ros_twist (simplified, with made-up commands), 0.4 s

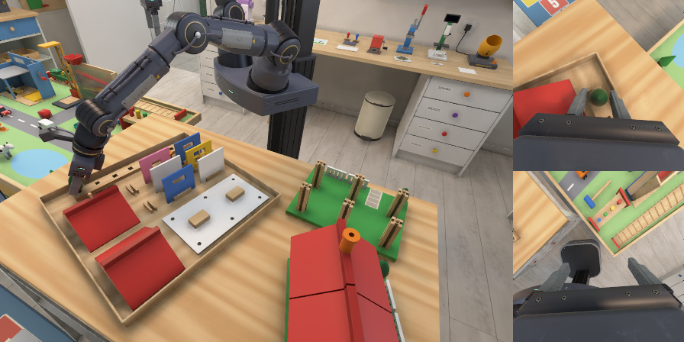R 374 -243 1049, 0 0 -100, 0 -100 0, 110. L 763 294 805, 49 -11 -87, -21 -98 0, 42. Base. Camera 620 1011 1345, -40 -65 -65, -87 49 4

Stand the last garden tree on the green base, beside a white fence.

right_twist: {linear: {x: 0.000, y: 0.000, z: 0.000}, angular: {x: 0.00, y: 0.00, z: 0.00}}
right_gripper: {position: 0.110}
left_twist: {linear: {x: 0.000, y: 0.000, z: -0.001}, angular: {x: 0.00, y: 0.00, z: 0.01}}
left_gripper: {position: 0.000}
cmd_vel: {linear: {x: 0.000, y: 0.000}, angular: {z: 0.000}}
